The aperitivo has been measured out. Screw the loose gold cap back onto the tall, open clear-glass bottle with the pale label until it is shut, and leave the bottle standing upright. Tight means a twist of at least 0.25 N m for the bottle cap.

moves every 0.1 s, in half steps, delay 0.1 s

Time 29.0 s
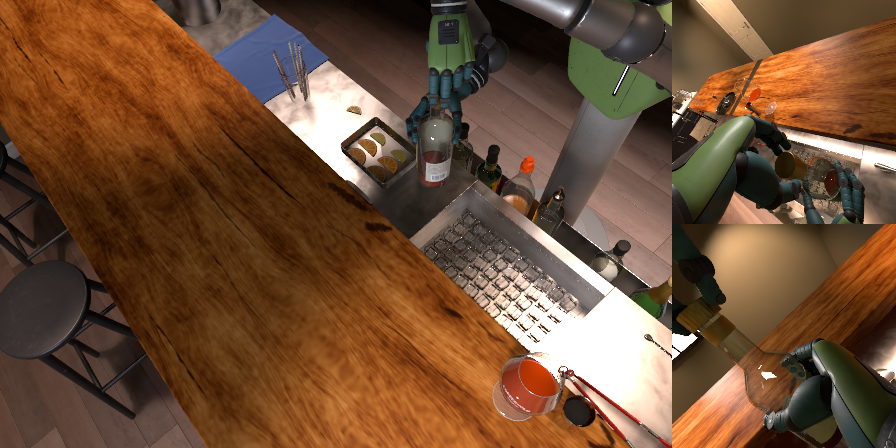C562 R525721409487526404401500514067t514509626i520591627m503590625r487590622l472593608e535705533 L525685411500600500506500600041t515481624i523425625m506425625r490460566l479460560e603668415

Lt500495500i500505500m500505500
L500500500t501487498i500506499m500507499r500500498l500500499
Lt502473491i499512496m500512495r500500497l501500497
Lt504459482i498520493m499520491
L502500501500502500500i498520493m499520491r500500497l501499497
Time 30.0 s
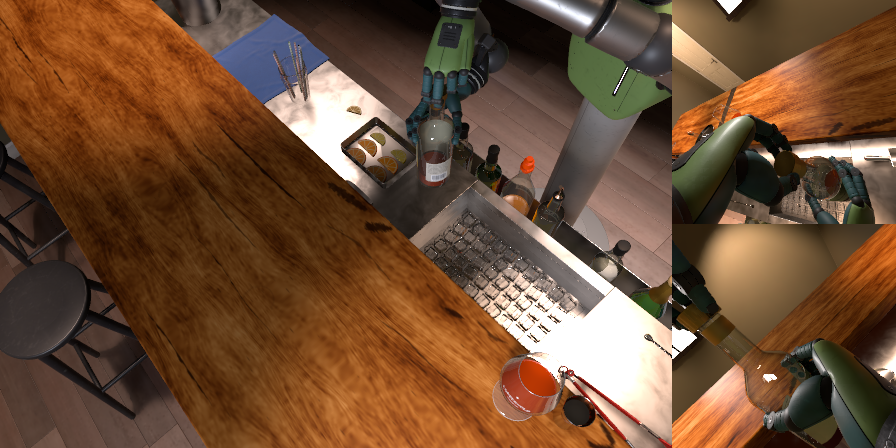C562 R525721409487526404401500514067t514509626i520591627m503590625r487590622l472593608e535705533 L525685411501600500545500589025t518473624i523432625m504432625r490460561l479460555e610665402

L502502501500602500500t501463484i498520494m501518493r500499497l500499498
L502502501500600500500t500465485i498519494m501517493
L499502502503602499500t499473490i498514496m501513495l500499498
L500502500503602499500t498475491i498513496m501512495r500499499
L500504500501600498500t499476492m500512496l500499499e483548469
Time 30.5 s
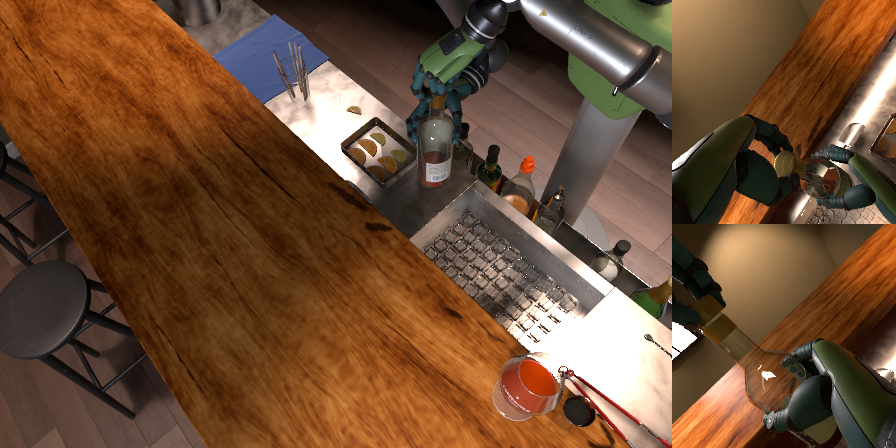C562 R525721409486526404401500514067t515509626i520591627m503590625r487590622l472593608e535705533 L525685412500600500599500516026t517473624i524432625m506432625r490459557l479459552e617673379

L502504501501600498500r499499499e472544488
L500502500503600499500t500472490i498514496m500514495r499499499e458540511
L500504500503596499500t501468488i498515495m499516494e450528533
L500504500501594498500t502465486i498517495m499517493r500499499e445510561
L502504501500574500500t501479493i499510497m500510496r500499500e453498568
